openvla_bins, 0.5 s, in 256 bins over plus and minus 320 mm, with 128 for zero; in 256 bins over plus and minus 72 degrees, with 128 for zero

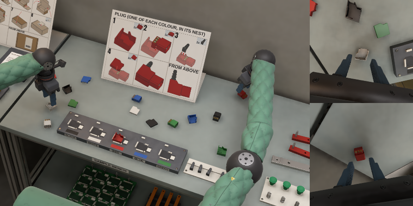R 371 -65 2121, -23 47 85, -80 42 -44, 40. L -421 -18 2026, -5 68 73, 61 59 -52, 49. Base. Camera 1532, 5 -68 -73

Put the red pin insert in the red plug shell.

128 128 128 128 128 128 93 128 129 128 128 128 128 113 128 128 128
